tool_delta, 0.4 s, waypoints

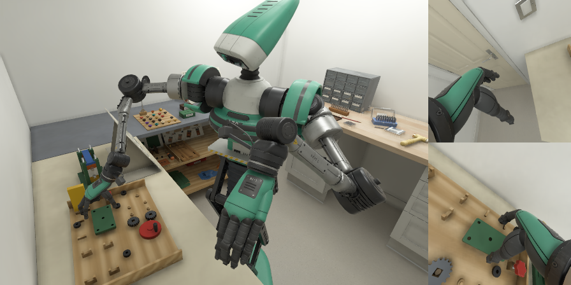R -434 697 706, 0 100 1, -87 0 -50, 90, tips 15 -6 125, 24 99 126, 6 99 126, -10 40 66, -21 39 59. L 51 397 341, 0 100 0, 55 0 84, 96, tips 15 12 123, 21 -106 124, 4 -106 125, -13 -107 122, -28 -104 102. Base. Camera 1631, 1 48 88, 100 -2 0

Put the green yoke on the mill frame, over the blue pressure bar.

R499501540501500500499t500500500m500500500r500500500l501500500 B500500500
